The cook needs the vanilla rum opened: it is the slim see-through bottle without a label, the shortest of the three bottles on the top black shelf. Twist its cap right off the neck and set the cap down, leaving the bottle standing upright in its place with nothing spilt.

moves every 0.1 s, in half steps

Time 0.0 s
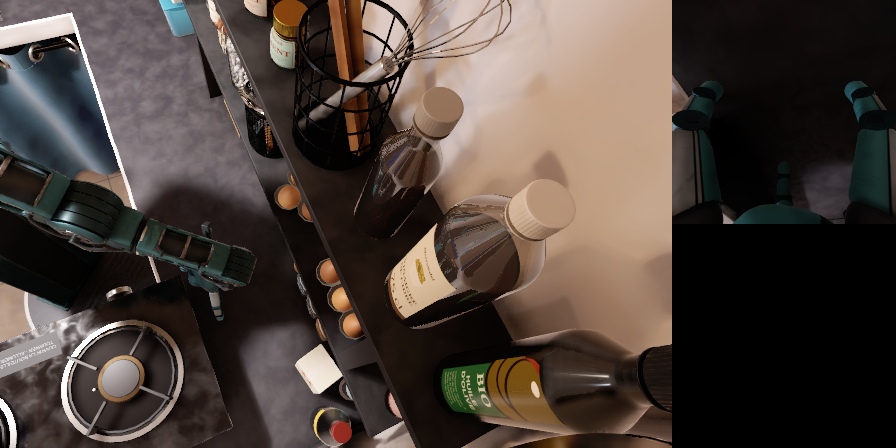C568 R463764311500600500594500465148t500416653i573542653m427542653e420681318

hold
R500494500e500494500
R500482500e500482500
R500472500e500472500
R500474500e500472500
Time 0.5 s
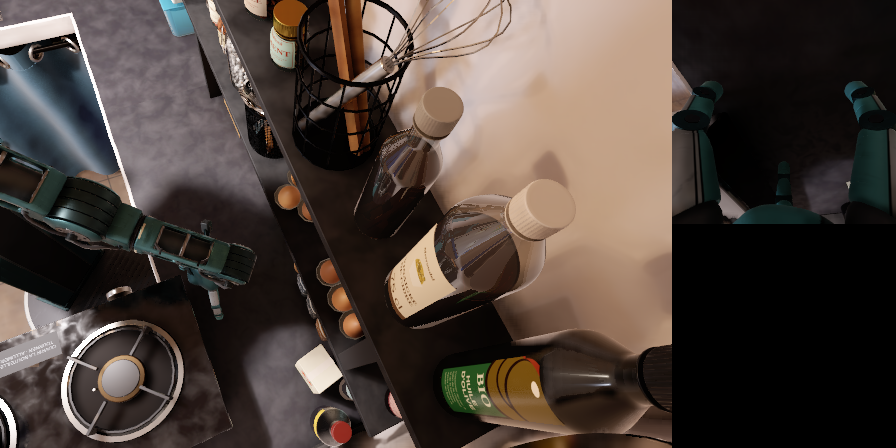C568 R463760311500600500594500465148t500416653i573542653m427542653e420678318

R500486500e500484500
Re500496500
R500500500
hold
hold
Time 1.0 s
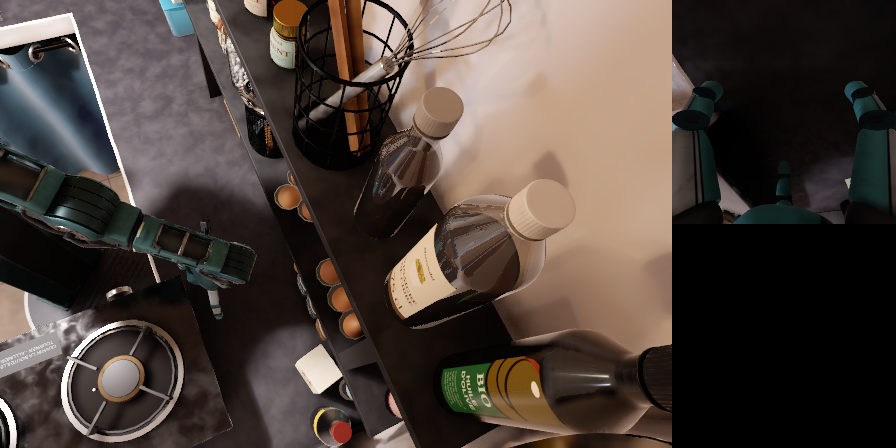C568 R463759311500600500594500465148t500416653i573542653m427542653e420676318

R514490491498494496500t500505500i496498500m504498500
R530478481495488490500t500510500i491495500m509495500
R542466473493482486500t500511500i490494500m510494500
R549458468492478485500t500509500i491495500m509495500
R557446462492476482500t500507500i491495500m509495500
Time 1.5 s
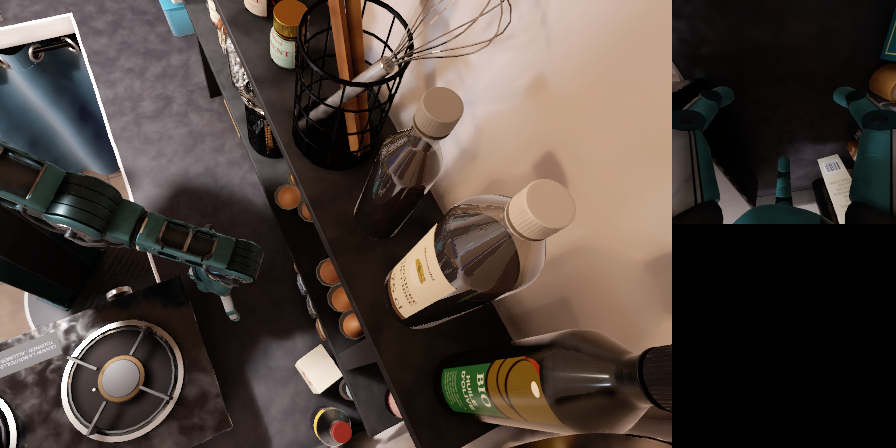C568 R473751304511599496597488479124t500429653i561535653m439535653e422673318

R562438456490474481500t500505500i491495500m509495500
R561430455489472479500t500505500i491495500m509495500
R559426454487470478500t500506500i491495500m509495500
R553424451489470479500t500508500i491495500m509495500
R549420450487470481500t500508500i490494500m510494500
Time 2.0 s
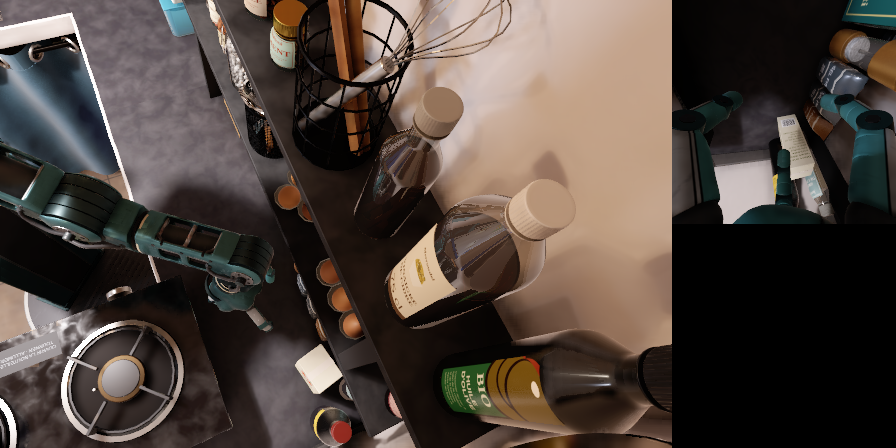C568 R489731291531595492595469508097t500439653i547527653m453527653e424668315

R542416449488470484500t500508500i490494500m510494500
R539412449488472484500t500508500i490494500m510494500
R535410451489474485500t500508500i490494500m510494500
R531406455489474485500t500508500i490494500m510494500
R528404458488476484500t500511500i495497500m505497500
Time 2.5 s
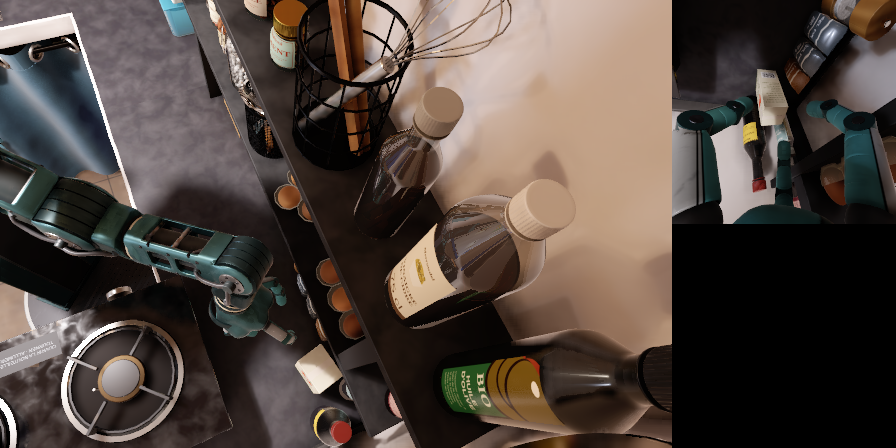C568 R500706279547588493584459535065t500452653i532519653m468519653e426661310

R524404460488480484500t500512500i496498500m504498500
R522402463486482482500t500512500
R521400467487484481500t500507498i489493496m511493496
R518398470486486480500t500502500i499500500m501500500
R514396475484488476500t500501500
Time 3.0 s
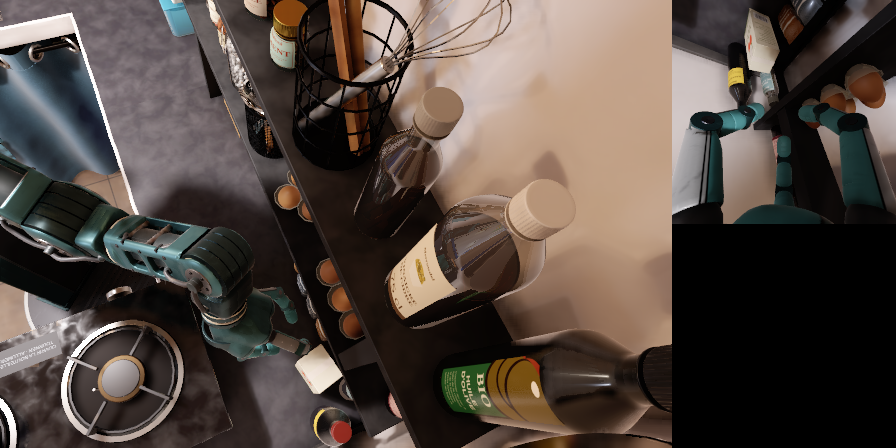C568 R506679269562578491569451553048t500464652i526515652m474515652e427656305

R510396482483488474500
R506394487481488476500i502501500m498501500
R504392490483490477500
R504394493485492481500
R502394494486490482500
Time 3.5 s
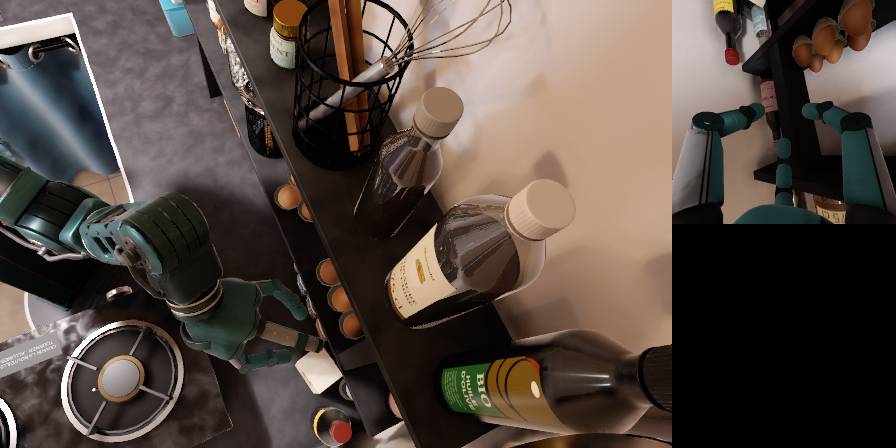C568 R508649266578561487553448567052t500465652i529517652m471517652e427652304

R503392497486490482500
R500392500488490484500
R498392506488488484500
R492394515486486482500
R492396522486488482500
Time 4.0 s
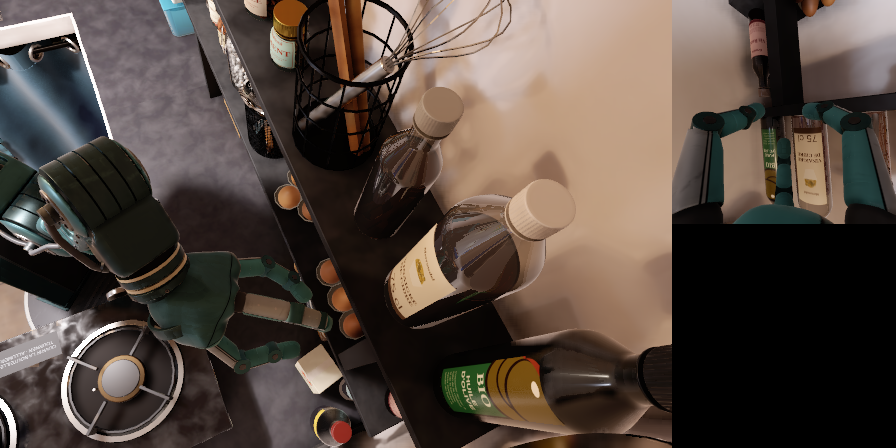C568 R507620268588547489536450579052t500465652i529517652m471517652e429641302

R498398530487490481500
R505400537487492481500
R511402545489496479500
R515406550493498478500
R508410555496498478500
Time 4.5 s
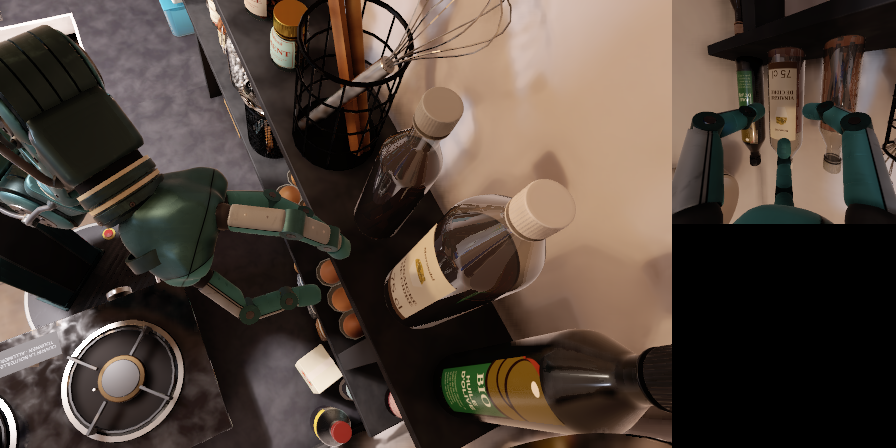C568 R509593279595528490523452585052t500465652i529517652m471517652e432629307

R497414561497498476500
R484418563498496475500
R476422564498494475500
R475430558499494477500
R482440551500496482500
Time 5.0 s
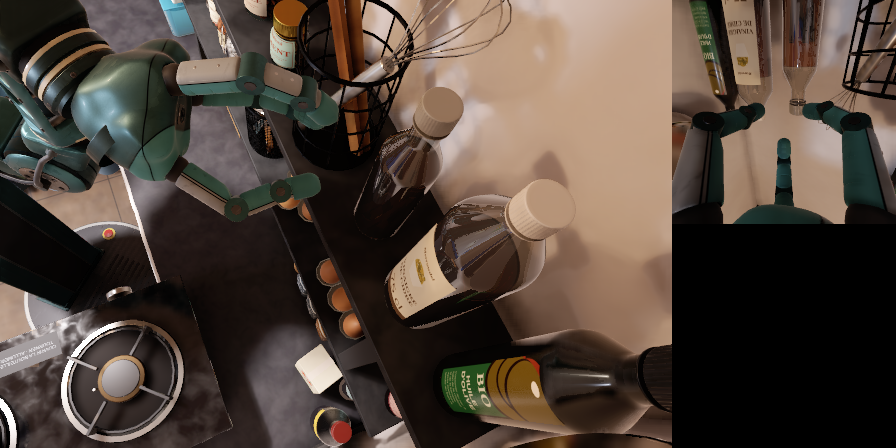C568 R504572296600507494509450586052t500465652i529517652m471517652e435624316

R488450538499496486500
R493460529499496489500
R497478516498498493500
hold
hold
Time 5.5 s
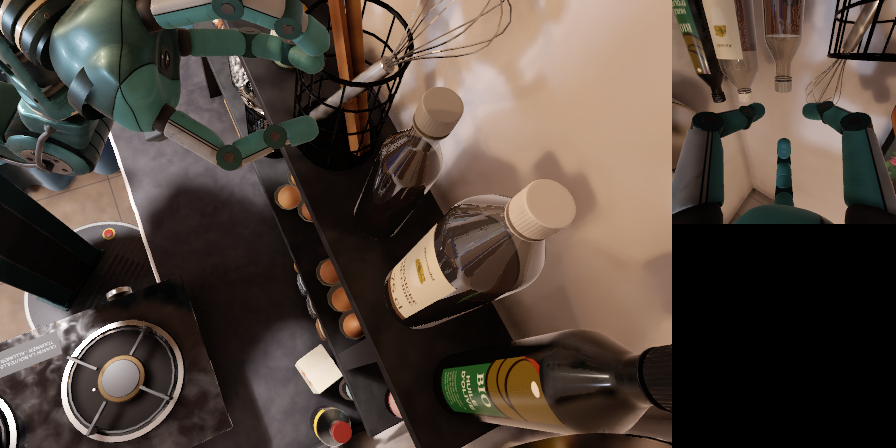C568 R503564301600500496504450587052t500465652i529517652m471517652e435621321

hold
hold
R521502503500506500500
R543506506500512500500
R563508507500518500500
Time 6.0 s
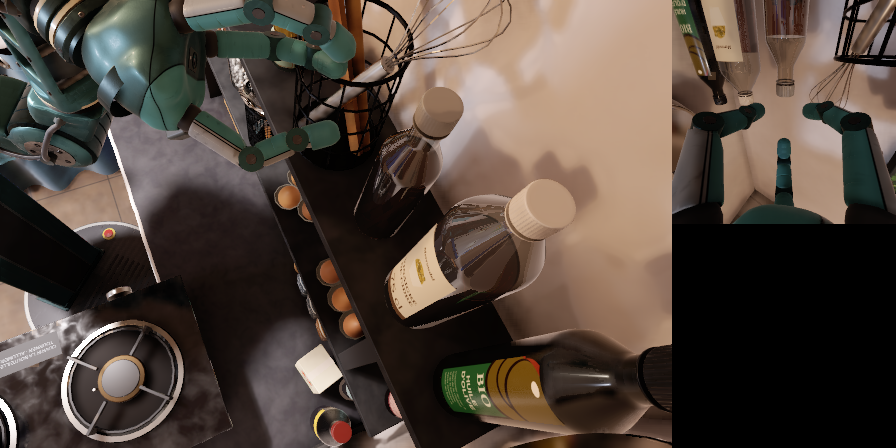C568 R509565301599500490509450586052t500465652i529517652m471517652e436620324

R574508506500522500500
R574508504500520500500
R566504497500516500500
R550502491
R535500491
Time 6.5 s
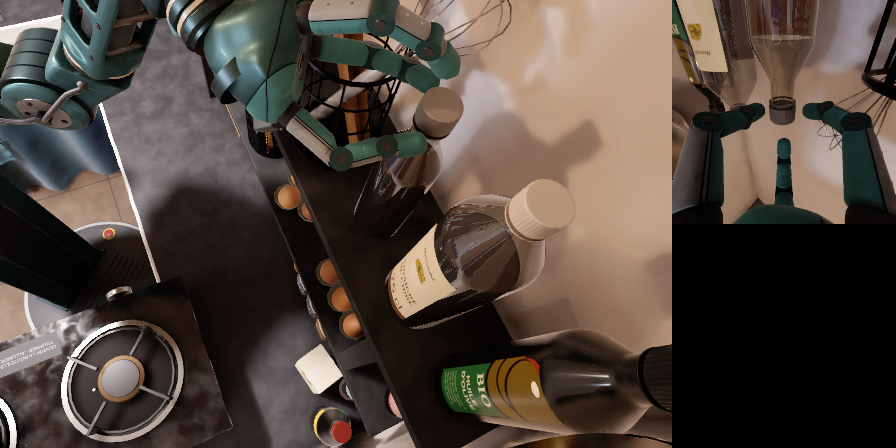C568 R526567301597500477520450584052t500465652i529517652m471517652e435612331

R517500493
hold
hold
R502500501
hold
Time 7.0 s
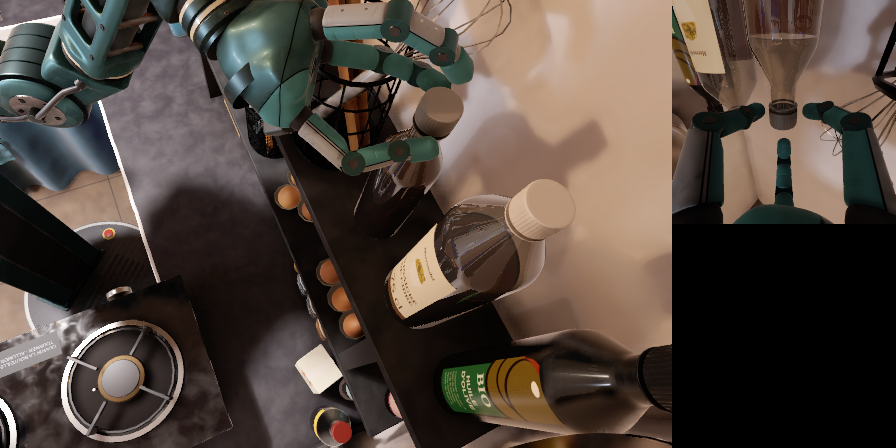C568 R528567300597500477520450584052t500465652i529517652m471517652e435610330

hold
hold
hold
hold
R500498500
hold
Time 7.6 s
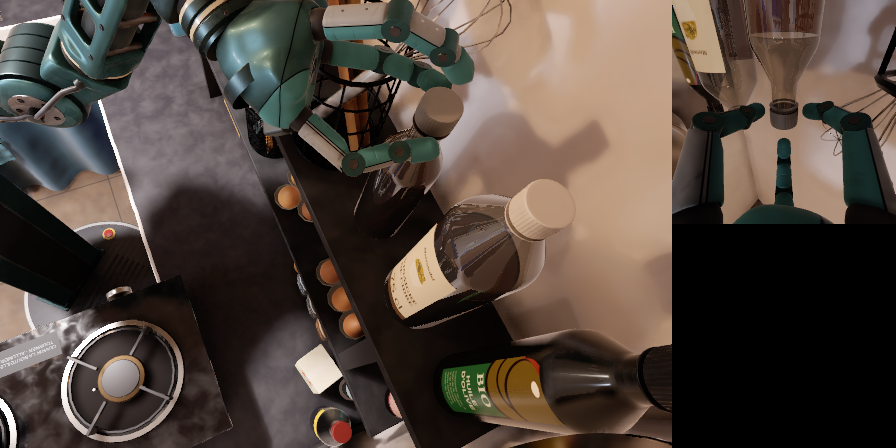C568 R528566300597500477520450584052t500465652i529517652m471517652e435609330

hold
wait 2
R503500500t500503500i498499500m502499500
Rt500505500i496498500m504498500
Rt500505500
Rt500505500i496498500m504498500
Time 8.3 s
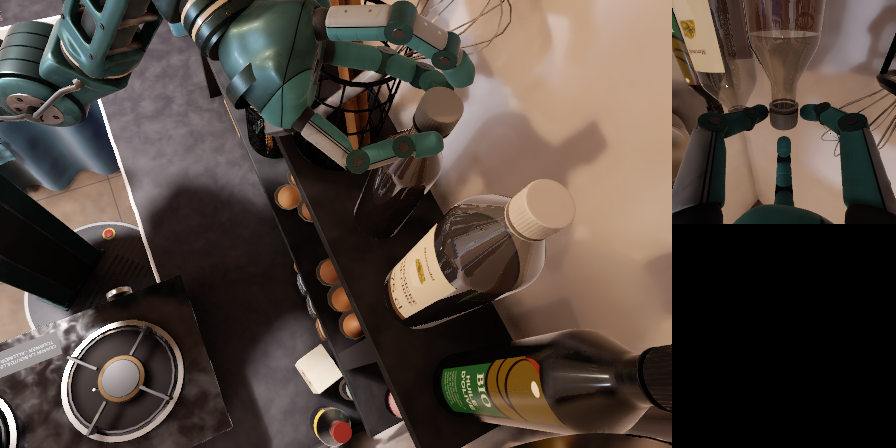C568 R528566300597500477520450584045t500470652i526515652m473515652e434609330

Rt500505500i496498500m504498500
Rt500505500i496498500m504498500
Rt500501500i496498500m504498500
Rt500499500i500500501m504498500
Ri501500500m504498500
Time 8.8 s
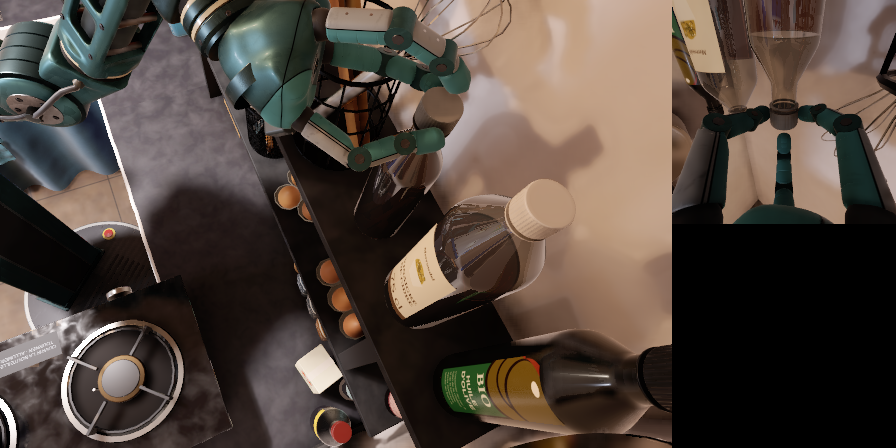C568 R528566300597500477520450584036t500473653i523514653m479512652e434609330

Rm504498500
Rm504498500
Rm504498500
Rm504498500
Rm504498500
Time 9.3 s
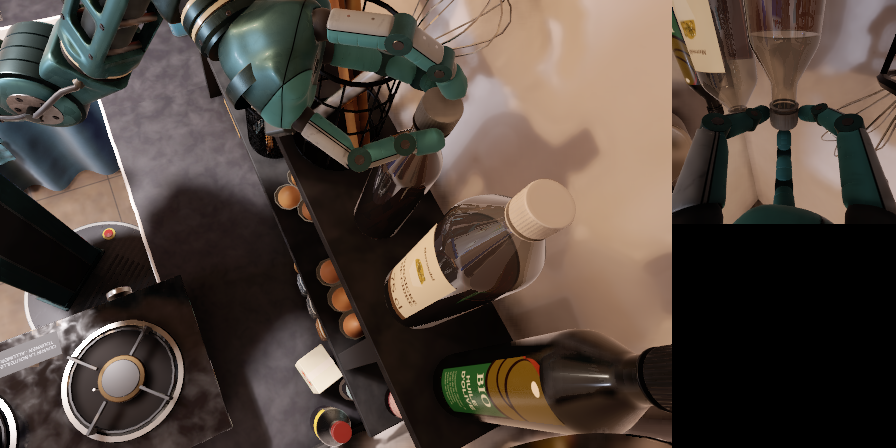C568 R528566300597500477520450584033t500472653i524514653m484509652e434609330

Rm504498500
Rm504498500
Rm504497500
Rm504497500
Rm505497500
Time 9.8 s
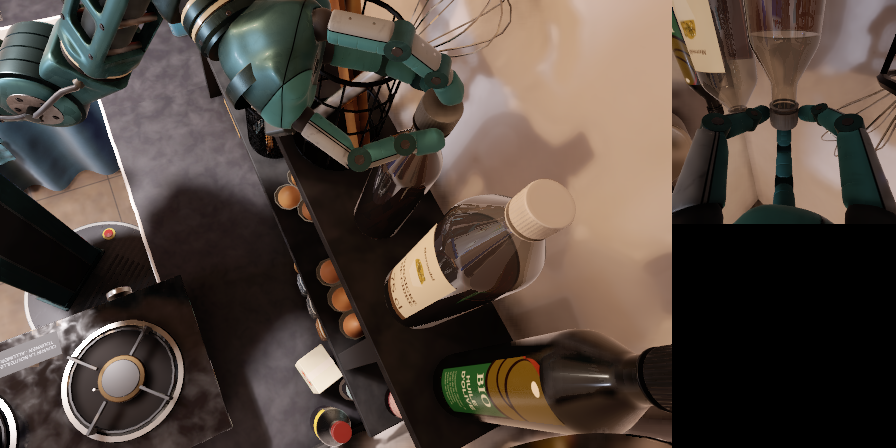C568 R528566300597500477520450584028t500472653i524514653m490506653e434609330

Rm505497500
Rm505497500
Rt500504499i495497499m503498498
Rt500508498i491495497m507496495
Ri491495497
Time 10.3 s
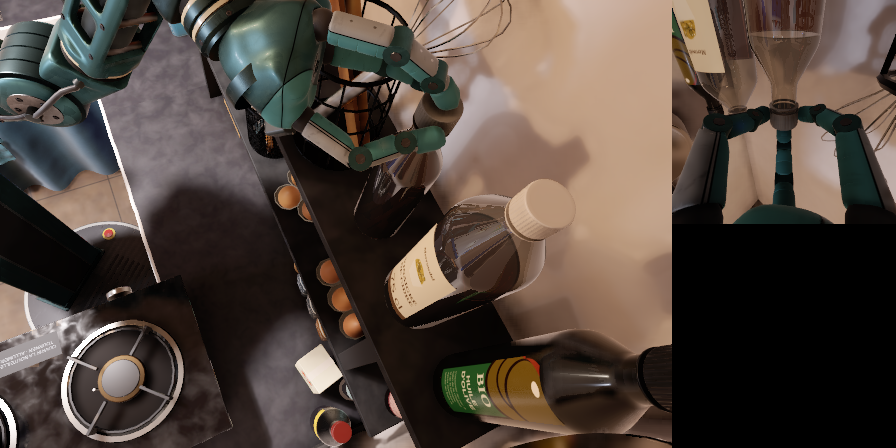C568 R528566300597500477520450584022t500474653i522513652m495503652e434609330

Rt500507498
hold
hold
Ri492495496
Rt500507497
R499500502i491495496
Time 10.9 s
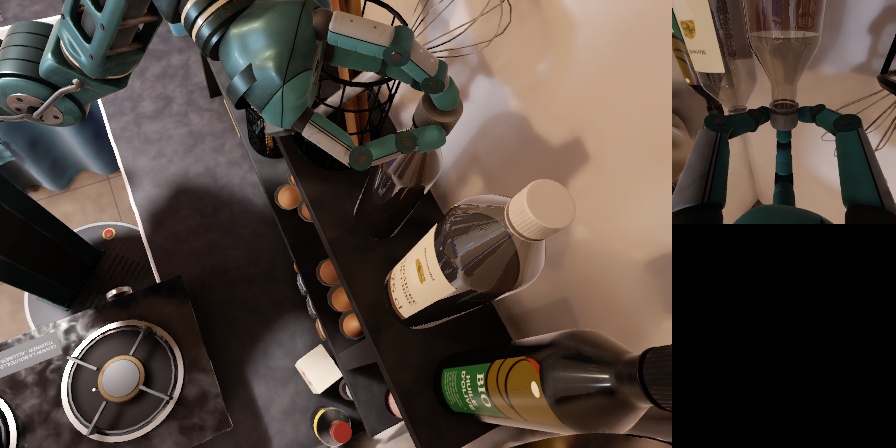C568 R528566300597500477520450584021t500475652i522513652m496503651e434609330

hold
hold
hold
R507514498502500507500t500514494i483491492m514492490
R514528496504500514500t500523489i472485484m523487480
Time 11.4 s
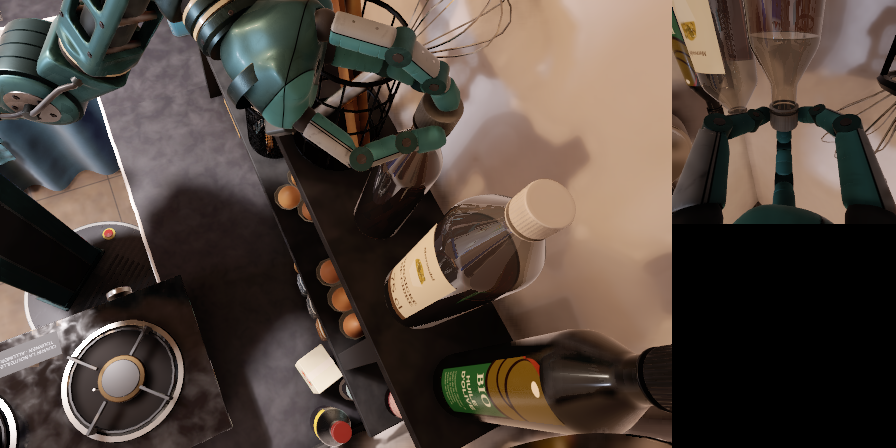C568 R529567300597501477521450584020t500475652i522512652m495503651e434608330

R515536498502500515500t500528485i466481477m530483472
R520544496504500514500t500529484i465480475m531482470
R525548496502500513500m531482469
R528552495502498513500
R527554494502492513500
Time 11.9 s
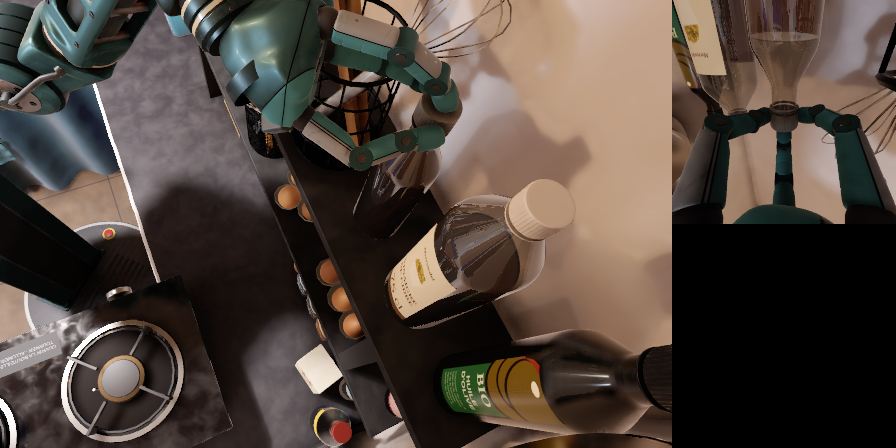C568 R528567300597505478522450584019t500476651i521512651m496502651e433604330

R525556493502484513500
R526556491502480513500
R529556491502474513500
R529556488502460513500
R527556487504448514500
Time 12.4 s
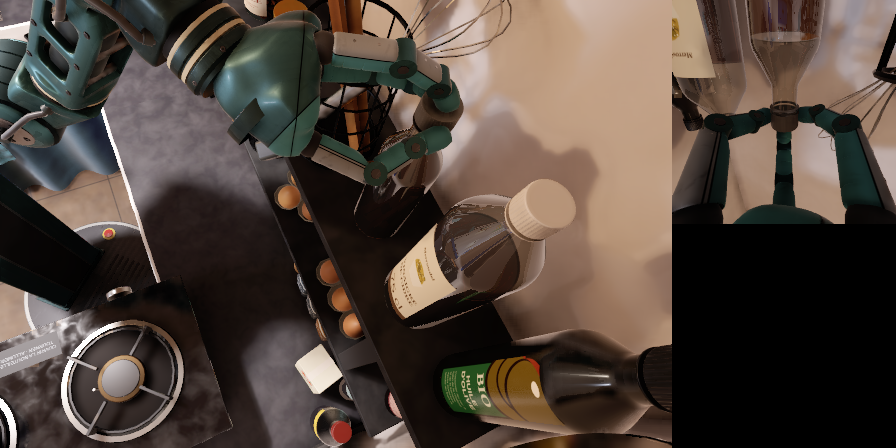C568 R529567300600505503500450587019t500477651i521512652m495503651e433608322

R527554487502452513500
R526554488502462513500
R528554490499468513500
R529554491499470513500
R528552490501470511500
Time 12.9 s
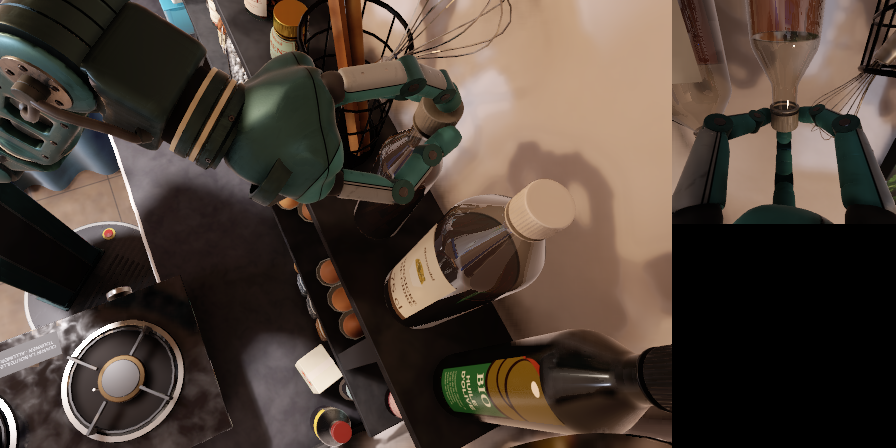C568 R529567299595505531476450583019t500477651i521512652m496503651e429604309

R526552491501468511500
R526550491501468511500
R521544492502476507500
R511532494503488500500
R505520497504494495500t500516493i478488488m519489485
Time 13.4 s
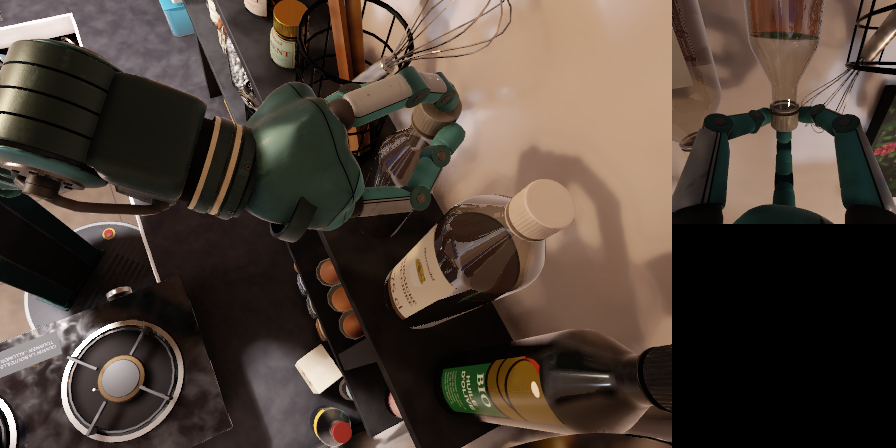C568 R528567299587502550458450576018t500477651i521512652m496502651e425597304

R504508498503496497500t500502499i498499499m502499499
R498500499501498498500t500499500i501500500m499501500
Rt500499500i501501500m499501500
Rt500499500i501501500m498501500
R499498502t500499500i502501500m498501500
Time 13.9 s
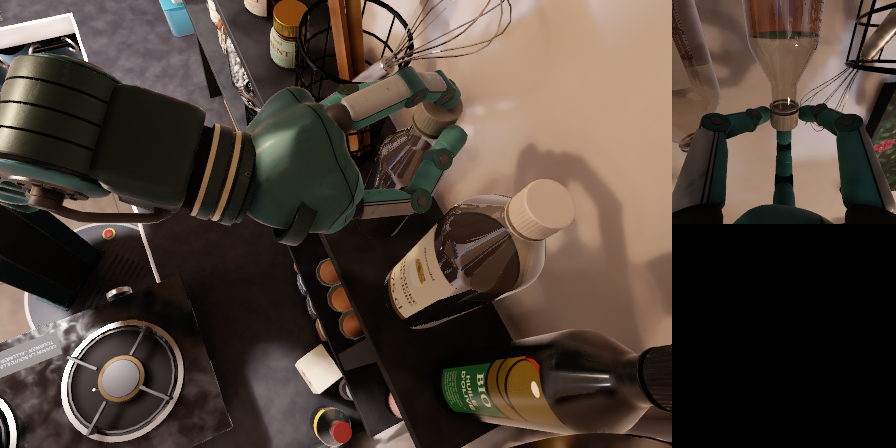C568 R528566299586500551456450575025t500473652i524514653m494504651e426602302

R500498503500508500500t500492500i507504500m490506500
R500500503500522500500t500486500i509505500m482511501
R499500507500538500500t500487500i506504500m480512501
R498500511500552500500t500495501i502501500m485509501
R498500514500560500500t500502501i498499500
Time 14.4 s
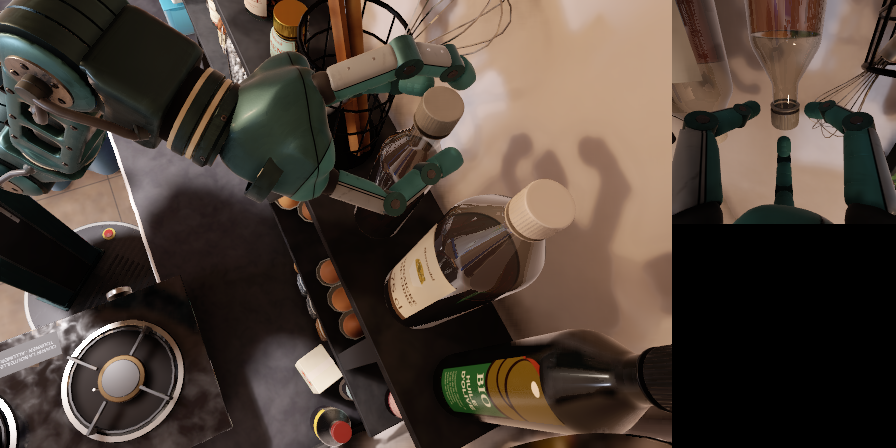C568 R528566299598500521482450585055t500460652i531518653m473516652e431610310

R498498514500562500500t500505500i498499500
R499498510500558500500t500505500
R499498507500550500500
R500500503500536500500
R500500500500518500500
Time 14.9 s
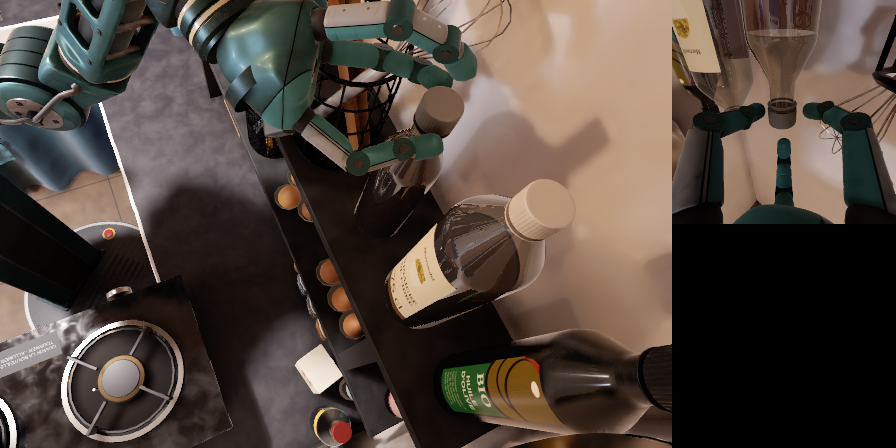C568 R528566301598500479518450585052t500466652i530517653m471517653e434609329

hold
hold
hold
R502502501
Rt500503500i497498500m503499500
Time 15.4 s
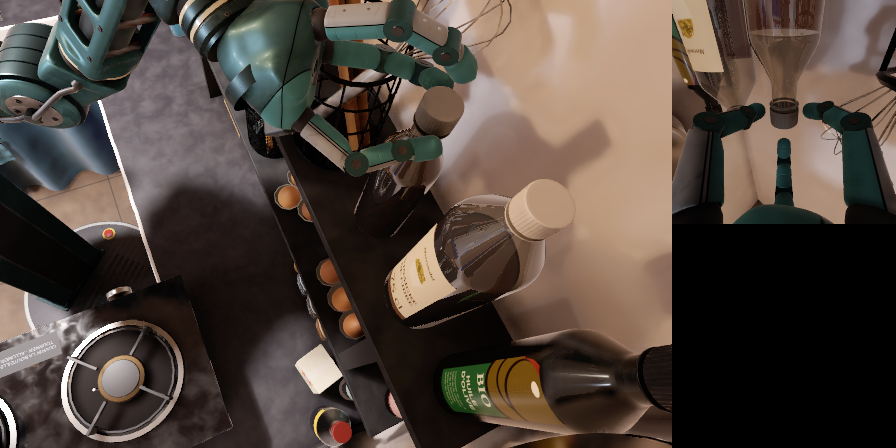C568 R528566300598500478519450584052t500466653i530517653m471517653e434609330

R502502501t500505500i495497500m504497500
Rt500505500
Rt500505500i495497500m504497500
Rt500505500i495497500m504497500
Rt500505500i495497500m504497500
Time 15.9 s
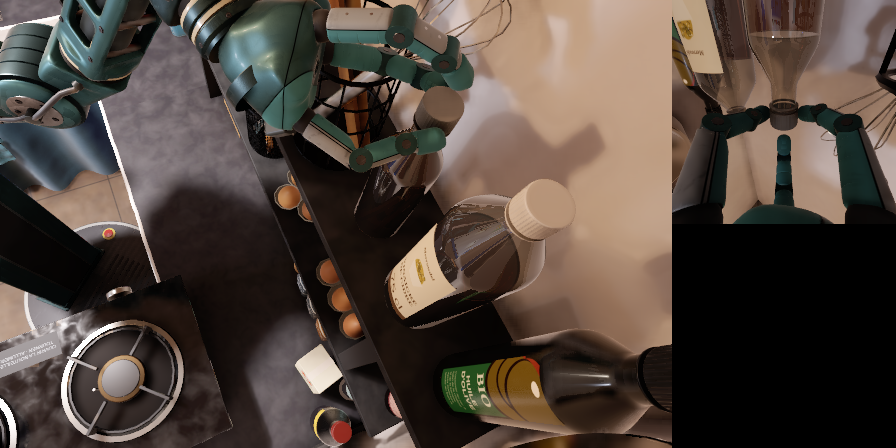C568 R528566300598500478519450584037t500473653i523513653m477513653e434609330

Rt500499500i499500500m504497500
Rm504497500
Rt500499499m504497500
Rm505497500
Rm505497500
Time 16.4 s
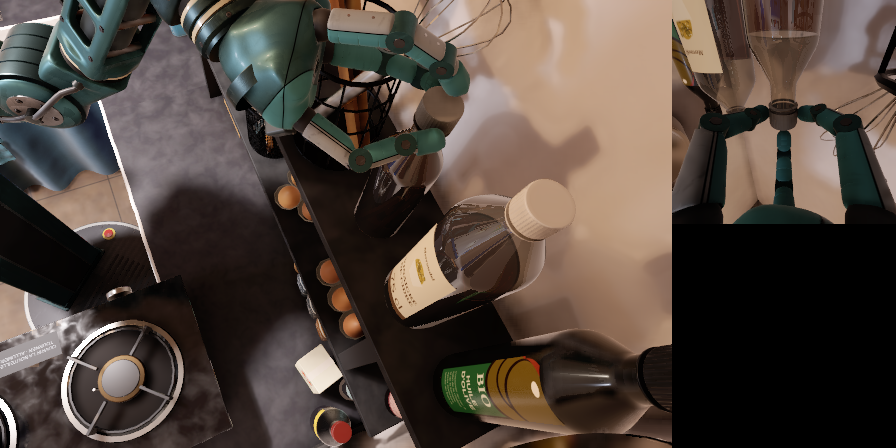C568 R528566300598500478519450584033t500471652i523513653m483510653e434609330

Rm505497500
Rm505497500
Rm505497500
Rm505497499
Rm505497499
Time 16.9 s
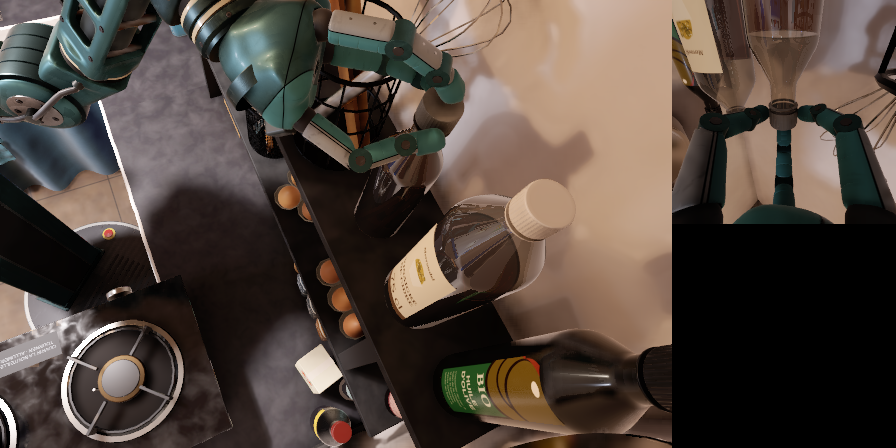C568 R528566300598500478519450584028t500471652i523513653m490506653e434609330

Rm505497500
hold
Ri498499499
Rt500504499i494497498m503498497
Rt500507498i490494496m507496495
Rt500509497i488493495m509495493
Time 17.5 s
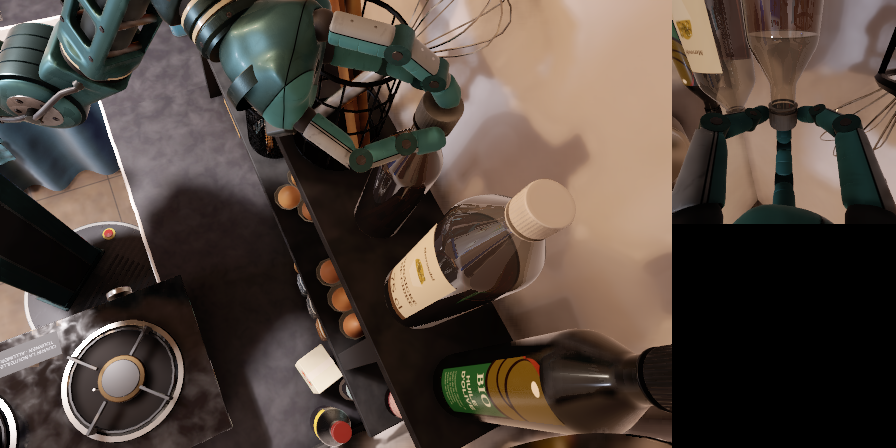C568 R529566300598500478519450584022t500473652i522513652m495503651e434609330

hold
Rm507496495
hold
Rm506496496
hold
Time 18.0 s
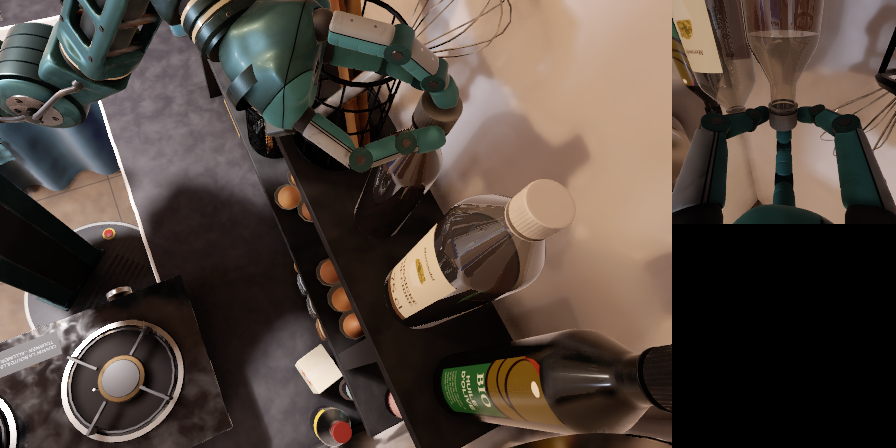C568 R528566300598500478519450584021t500473652i521512652m496502651e434609330

R500502500t500511496i486492493m510494493
R507514498502500507500t500520491i475485485m520488484
R513526498501500514500t500529485i465480475m529483473
R514536496502500515500i465480475m530483472
R518544495504500514500t500528485
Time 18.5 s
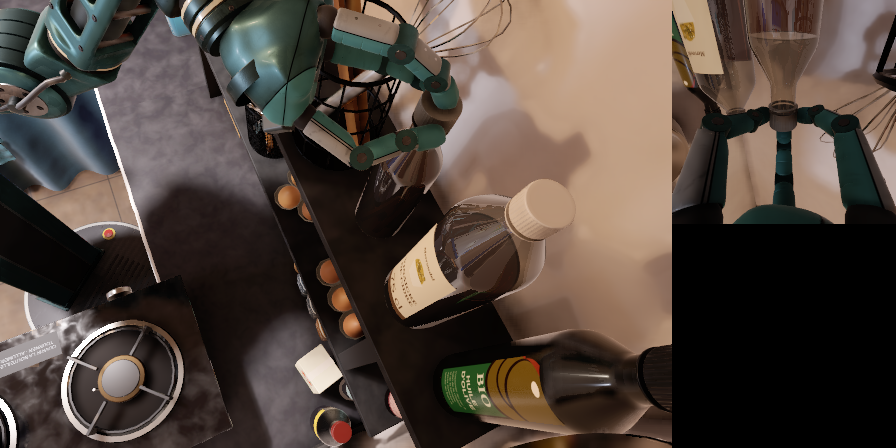C568 R528567300597504478521450584019t500475651i520512651m496502650e434605330

R524548494502500513500m530483471
R527550494502498513500
R525552493502492513500
R524554491502486513500
R522554490502480513500
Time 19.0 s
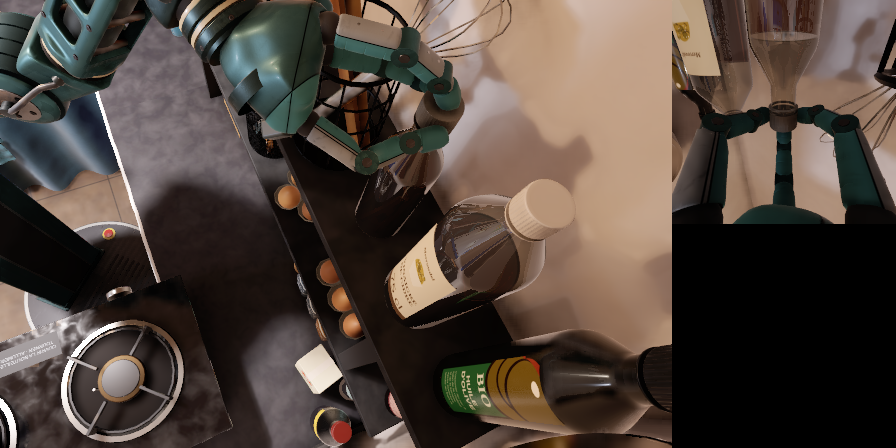C568 R529567300599505485516450585019t500475651i520512652m496502650e433605328

R515508495502500501500
hold
hold
hold
hold
